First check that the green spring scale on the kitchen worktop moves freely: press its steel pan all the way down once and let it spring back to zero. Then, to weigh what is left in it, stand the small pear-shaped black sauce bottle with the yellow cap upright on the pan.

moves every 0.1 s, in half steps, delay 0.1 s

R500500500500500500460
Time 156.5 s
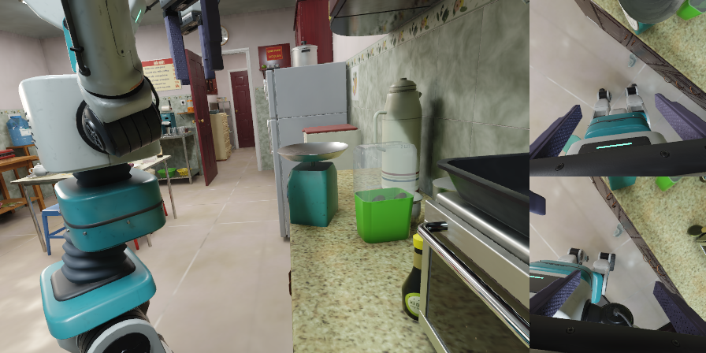C515 R472481391500600500566500425128e468439320 L459480445500600500566500425128e394430478

R510504503500500500460e512504502
R527510508501500498460e532510503
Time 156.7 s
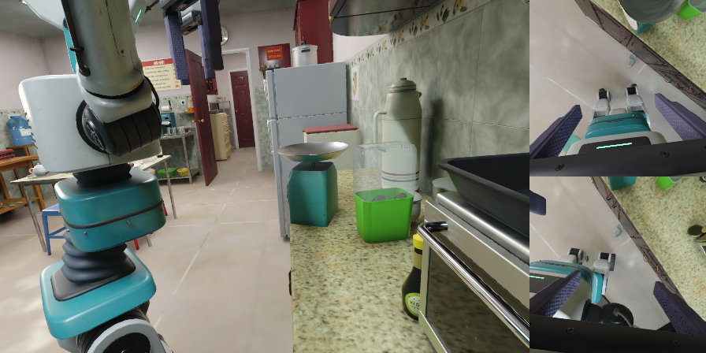C515 R473482391500600500566500425128e469439321 L459480445500600500566500425128e394430478

R551518519504500495500e542512506
R572528530507500492460
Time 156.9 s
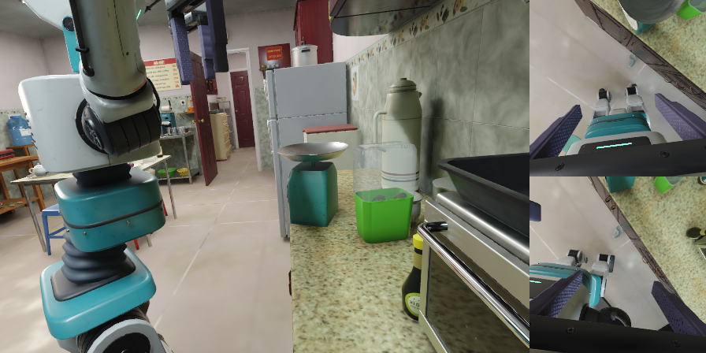C515 R476483392501600501566500425111e471440321 L459480445500600500566500425128e394430478

R586536542509500490460
R592540550510498488460
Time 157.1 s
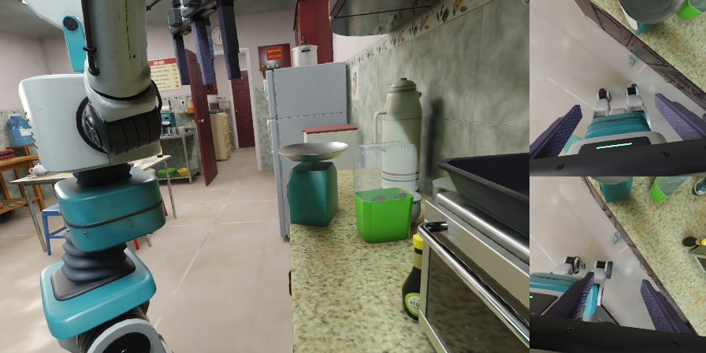C515 R487487397505600504566500425061e478442323 L459480445500600500566500425128e393430478

R592542556513498485460
R588542562513496483460
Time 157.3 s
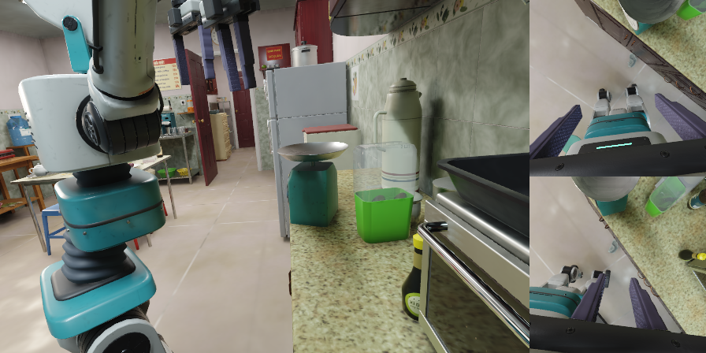C515 R497492403510599508567500426021e482442325 L459480445500600500566500425128e393430478

R584544567516496482479
R583544571516498482500
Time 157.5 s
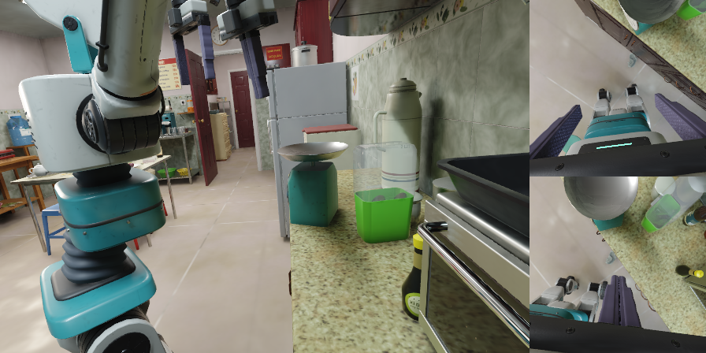C515 R504496409514598512568499427000e484443327 L459480445500600500566500425128e393430478

R580542574516500482500
R577542577518502482500e537510536
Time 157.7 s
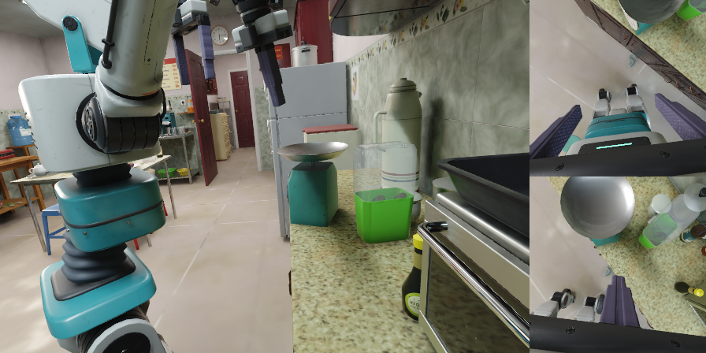C515 R513501416520596517568499427000e487443330 L459480445500600500566500425128e393430478

R572542582518504482500e542514542
R567540585518508482500e542512550
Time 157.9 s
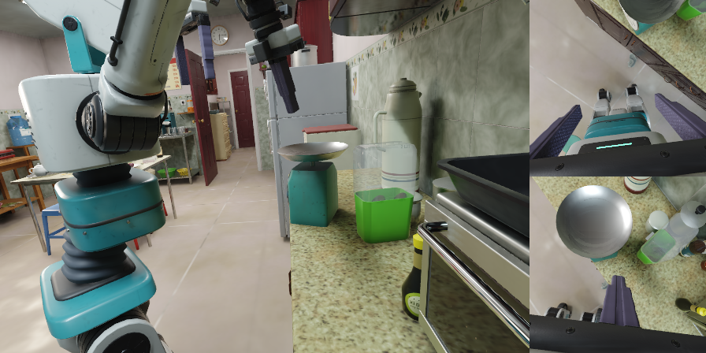C515 R523506427528593524567499426000e494444337 L459480445500600500566500425128e393430478

R559538590515510484500e542512563
R549538596515512484500e545518574
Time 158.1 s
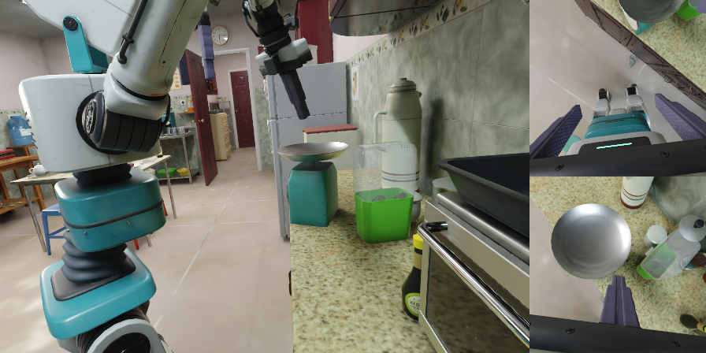C515 R530511436534590527564499423000e498445344 L459480445500600500566500425128e393430478

R537540599515514486500e546526583
R525544599512512487500e545532588
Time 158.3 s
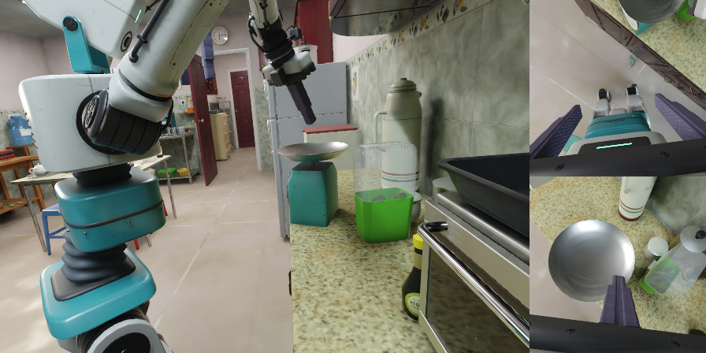C515 R534514444539587529561499421000e501447348 L459480445500600500566500425128e393430478

R513552589509508490500e542542583
R506562573506506493500e533542570
